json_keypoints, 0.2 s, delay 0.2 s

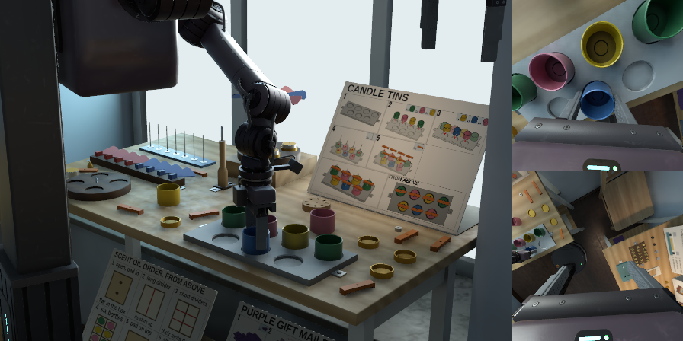R 393 -473 495, 0 0 -100, 0 -100 0, 110. L 338 8 40, 0 0 -100, -18 -98 0, 56. Base. Camera -372 -1287 665, 46 83 -31, 88 -48 0
{"right": {"points": [393.4, -473.0, 614.6, 393.1, -407.7, 494.7, 393.1, -537.7, 494.4]}, "left": {"points": [338.1, 8.6, 159.7, 331.2, -28.8, 39.7, 344.8, 45.6, 39.6]}, "base": [0.0, 0.0, 0.000]}

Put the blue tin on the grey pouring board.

{"right": {"points": [393.1, -473.0, 614.6, 392.9, -407.8, 494.7, 392.9, -537.8, 494.5]}, "left": {"points": [337.9, 9.5, 153.1, 329.4, -36.8, 33.2, 346.2, 55.3, 33.0]}, "base": [0.1, 0.1, 0.000]}
